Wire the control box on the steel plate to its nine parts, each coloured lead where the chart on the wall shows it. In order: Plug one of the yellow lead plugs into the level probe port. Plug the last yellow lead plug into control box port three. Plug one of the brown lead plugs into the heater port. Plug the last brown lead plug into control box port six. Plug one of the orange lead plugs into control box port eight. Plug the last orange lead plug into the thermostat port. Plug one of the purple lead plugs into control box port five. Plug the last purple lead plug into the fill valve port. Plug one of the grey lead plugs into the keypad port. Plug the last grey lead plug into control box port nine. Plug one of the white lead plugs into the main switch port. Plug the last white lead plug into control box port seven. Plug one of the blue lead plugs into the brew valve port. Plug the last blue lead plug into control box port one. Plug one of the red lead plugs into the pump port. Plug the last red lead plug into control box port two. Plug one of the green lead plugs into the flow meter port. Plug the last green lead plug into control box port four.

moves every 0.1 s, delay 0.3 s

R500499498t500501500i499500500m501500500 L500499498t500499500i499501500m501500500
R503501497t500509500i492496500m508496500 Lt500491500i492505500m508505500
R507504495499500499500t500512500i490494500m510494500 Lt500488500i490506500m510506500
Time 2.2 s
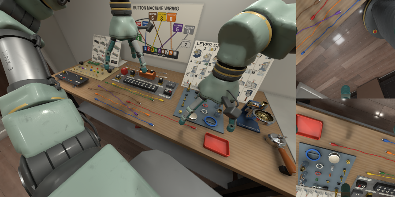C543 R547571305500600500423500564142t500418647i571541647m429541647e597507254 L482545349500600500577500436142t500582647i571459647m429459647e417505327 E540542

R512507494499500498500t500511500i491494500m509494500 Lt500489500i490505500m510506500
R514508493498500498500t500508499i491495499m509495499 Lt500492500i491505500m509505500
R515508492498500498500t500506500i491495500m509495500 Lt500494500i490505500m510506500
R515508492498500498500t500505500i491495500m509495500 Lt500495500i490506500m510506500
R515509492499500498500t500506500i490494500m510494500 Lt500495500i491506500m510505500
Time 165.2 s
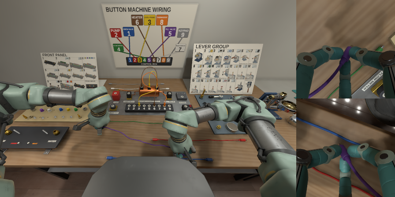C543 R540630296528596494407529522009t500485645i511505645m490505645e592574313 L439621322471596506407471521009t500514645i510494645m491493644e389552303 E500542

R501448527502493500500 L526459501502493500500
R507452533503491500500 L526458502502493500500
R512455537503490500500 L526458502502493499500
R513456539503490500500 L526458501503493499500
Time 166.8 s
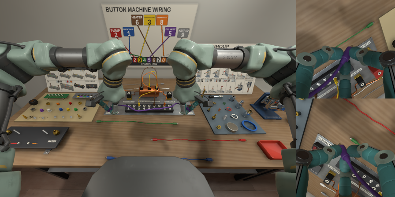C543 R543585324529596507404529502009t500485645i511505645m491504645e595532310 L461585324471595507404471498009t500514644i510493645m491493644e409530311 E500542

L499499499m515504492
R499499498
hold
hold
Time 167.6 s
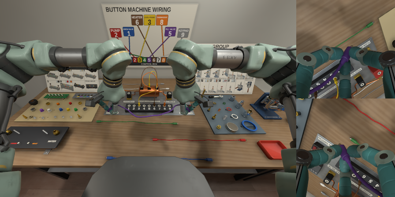C543 R543585324529595507404529502009t500485645i511505645m491504645e595532310 L461585324471595507404471498009t500514644i510493645m491493644e409530311 E500542

R513498556505517518500 L537498519501490499500
R512498556506517518500 L537497520502489499500
R511497556506518518500 L536498519502489499500
R510497555506518518500 L535498518502489499500
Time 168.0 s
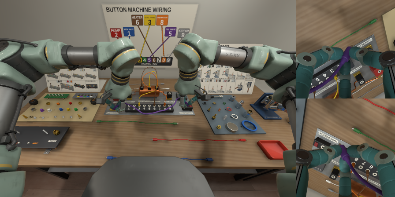C543 R545585335518598507403517514009t500485645i511505645m491504645e599535309 L468585328471595506405471491009t500514644i510493645m491493644e415530314 E500542

R510497555506518518500t500510495i486493492m514493491 L534498518502490499500
R509500554506517518500 L535498519502490499500
R507504554506517518500 L535498519502489499500t500496498
R502512556506517518500 L533501520502488498500i483505491m515503492
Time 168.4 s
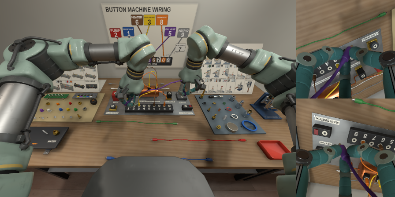C543 R547585354500599511406496534009t500485645i511505645m491504645e603542308 L479585335471596503406472479009t500514644i510493645m491493644e426530318 E500542

R496521558505517517500 L530505520501488498500
R490532557505517517500 L523511520499488498500
R486540554505516516500 L517516519496488499500
R482550545505513513500 L509522517493488499500
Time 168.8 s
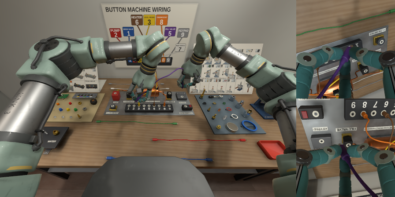C543 R549587372483597518417476550008t500485645i511505645m491504645e603550309 L491585341472596501410474467009t500514644i510493645m491493644e439530320 E500542

R480554536504509509500 L504524515492489499500
R481550524503506505500 L500523512493491499500
R484539515 L499518509495493499500
R489523506
